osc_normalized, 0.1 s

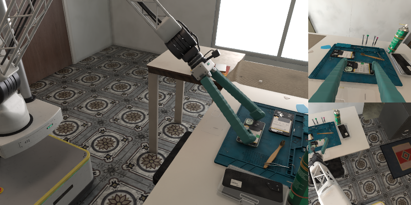R 1131 290 36, 76 -1 -64, -1 -100 0, 141. Camera 1198 -592 639, -41 74 -53, 87 49 0

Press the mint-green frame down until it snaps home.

[-0.009, -0.001, 0.059, 0.000, 0.000, 0.000, -0.90]
